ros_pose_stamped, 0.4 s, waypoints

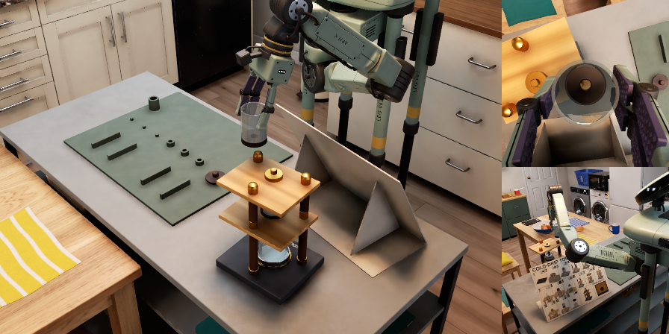R 728 148 1171, 32 -13 -94, -37 -93 0, 57. Base. Camera 1573 860 1828, -62 -53 -58, -65 76 -1
pose: {position: {x: 0.7284, y: 0.1482, z: 1.1708}, orientation: {x: 0.968, y: -0.184, z: 0.169, w: 0.033}}
gripper: {position: 0.0569}
base: {forward: 0.0000, left: 0.0000, turn_left: 0.000}

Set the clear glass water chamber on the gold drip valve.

pose: {position: {x: 0.7555, y: 0.2222, z: 1.1598}, orientation: {x: 0.968, y: -0.182, z: 0.170, w: 0.030}}
gripper: {position: 0.0486}
